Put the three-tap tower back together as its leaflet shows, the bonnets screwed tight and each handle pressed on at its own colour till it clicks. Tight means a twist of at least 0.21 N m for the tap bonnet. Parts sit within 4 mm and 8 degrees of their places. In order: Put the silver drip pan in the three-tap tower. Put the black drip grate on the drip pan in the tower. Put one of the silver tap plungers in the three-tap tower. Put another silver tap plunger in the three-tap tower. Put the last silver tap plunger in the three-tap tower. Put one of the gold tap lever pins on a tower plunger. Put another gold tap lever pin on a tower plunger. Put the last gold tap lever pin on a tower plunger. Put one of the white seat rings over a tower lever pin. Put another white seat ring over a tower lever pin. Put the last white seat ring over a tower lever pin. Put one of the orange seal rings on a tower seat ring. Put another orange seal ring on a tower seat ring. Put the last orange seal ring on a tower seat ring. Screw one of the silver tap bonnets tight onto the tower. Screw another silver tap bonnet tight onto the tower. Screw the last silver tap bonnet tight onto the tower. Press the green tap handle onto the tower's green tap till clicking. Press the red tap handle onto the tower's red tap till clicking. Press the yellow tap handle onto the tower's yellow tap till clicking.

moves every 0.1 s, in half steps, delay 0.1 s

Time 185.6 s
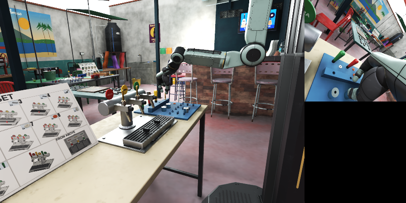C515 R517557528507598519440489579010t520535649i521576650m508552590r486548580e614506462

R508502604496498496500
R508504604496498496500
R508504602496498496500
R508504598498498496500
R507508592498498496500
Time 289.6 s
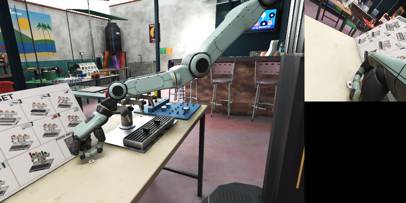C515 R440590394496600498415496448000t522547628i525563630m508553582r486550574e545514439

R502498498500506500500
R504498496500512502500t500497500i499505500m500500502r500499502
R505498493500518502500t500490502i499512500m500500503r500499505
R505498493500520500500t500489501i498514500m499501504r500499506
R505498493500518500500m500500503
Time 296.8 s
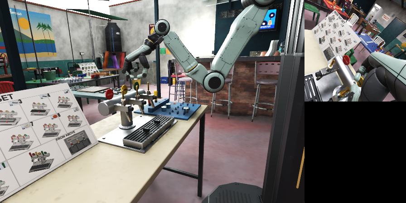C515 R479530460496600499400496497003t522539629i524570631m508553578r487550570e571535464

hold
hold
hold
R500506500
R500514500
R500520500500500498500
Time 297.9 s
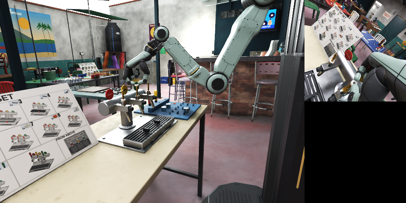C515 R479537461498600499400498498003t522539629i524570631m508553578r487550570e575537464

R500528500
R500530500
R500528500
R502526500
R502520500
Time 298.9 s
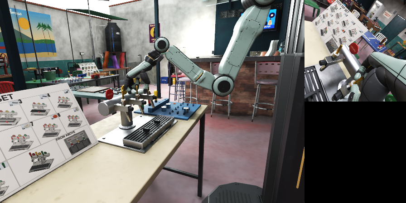C515 R479548461498600499400498498003t522539629i524569631m508553578r486551569e581540463

Ri501497498
Rt500501500i500499500
Rt500499500i500501500
R500500500
Rt500498500i500501500
Rt500498500i499503500m500500501r500500501
Rt500495500i499507500m500499506r500498506
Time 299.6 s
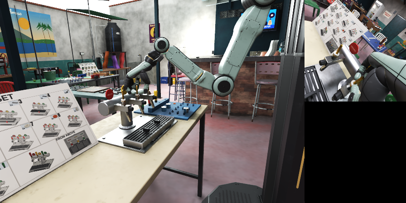C515 R479548461498600499400498498005t521537629i524571631m508553578r486551569e581540463

Rt500497500m500500507r500498507
Rt501499500m500500507r500499507
Rt501501500m500500506r500500505
hold
Rr500500502
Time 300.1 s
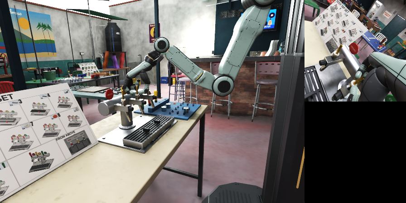C515 R479548461498600499400498498011t522535629i523577631m508552588r487549578e581540463

Rm500500501
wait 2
R500486500t500501500i500499500
R500470500
R500456500
R500450504502502500500
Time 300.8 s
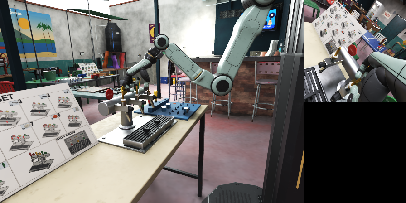C515 R479544461498600499400498498010t522536629i523577631m508552589r487549579e580539463

R503454514502506500500
R507458525500514500500
R512466543500522498500
R518472557502528498500
R521480566502534500500
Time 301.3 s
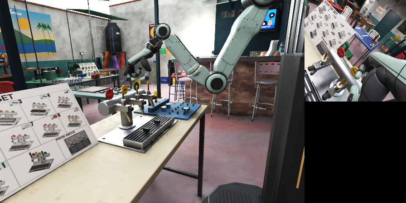C515 R481533469498600500401498511009t522536629i523577631m508552589r487549579e574537465

R523488572502536500500
R524500576502538500500
R524510582502538500500
R527520586504536498500
R527528590504536498500
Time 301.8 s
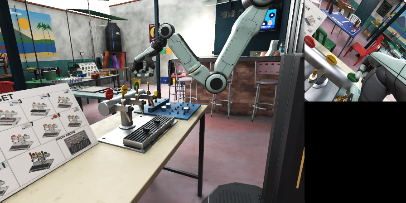C515 R488532489498600502410497544009t522536629i523577631m508552589r487549579e576538468

R527534592504538498500
R527534594504538498500
R529534594502536500500
R529534594502536500500
R529534594504538498500
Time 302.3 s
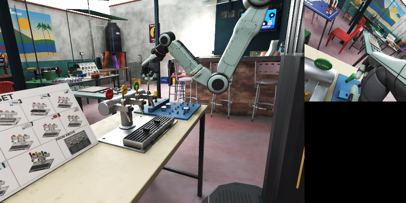C515 R495540512500600503428498569009t522536629i523577631m508552589r487549579e581539473

R527534594504538498500
R527534594504538500500
R527534594504538500500
R527534594504536498500
R527534594504536498500
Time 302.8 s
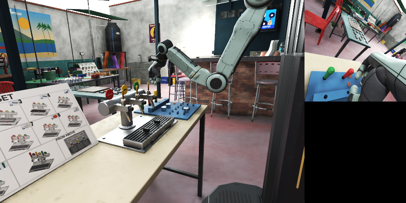C515 R503550541503600504460498592009t522536629i523577631m508552589r487549579e582539478

R527534592504538500500
R527536592504538500500
R527540590504536500500
R525546586504536498500
R522556580502538498500
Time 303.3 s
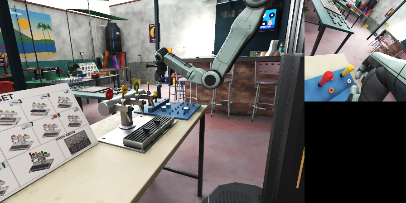C515 R511560566506600504494497600009t522536629i523577631m508552589r487549579e580536487

R521562572502536498500
R518564563504532500500
R517562553504528500500
R512558537502520500500
R506552523502512500500
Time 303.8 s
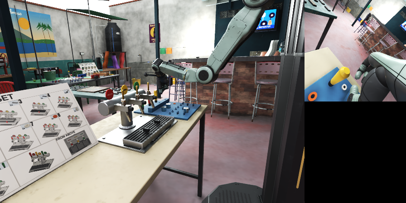C515 R516575582508600503523496597009t522536629i523577631m508552589r487549579e574531496

R503544510
R500530502
R500516498
R500506498
hold
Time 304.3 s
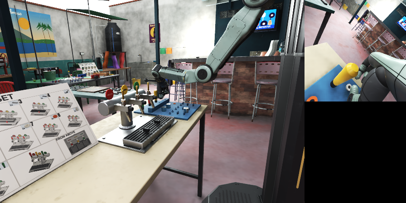C515 R517585585508600503528495596009t522536629i523577631m508552589r487549579e573529498

hold
R498502498
R498506498
R498510496498502500500
R498510496498502502500
R500510498
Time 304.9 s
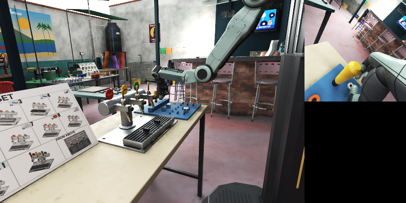C515 R516586585508600502528495596009t522536629i523577631m508552589r487549579e573529498

R502512498
R500512500
R500510500
R500510500
R500512500
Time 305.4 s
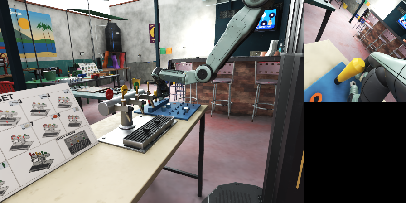C515 R516589585507600502529496596009t522536629i523577631m508552589r487549579e573529498

R500510500
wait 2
Rt500499500i500499500
Rt500503500i501496500
Rt500504500i501494500
Ri501494500
